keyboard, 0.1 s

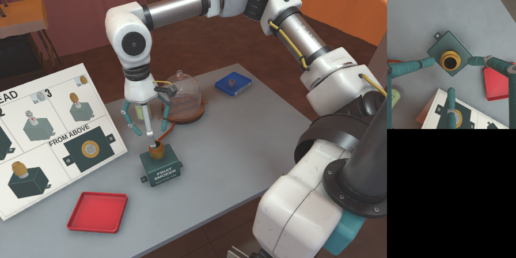R -139 499 476, 0 100 0, -73 0 -68, 66, tips 0 -40 200, 34 20 200, -34 19 200. Base. Camera 688, -3 71 70, 100 4 0

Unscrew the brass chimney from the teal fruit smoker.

> f11 e1
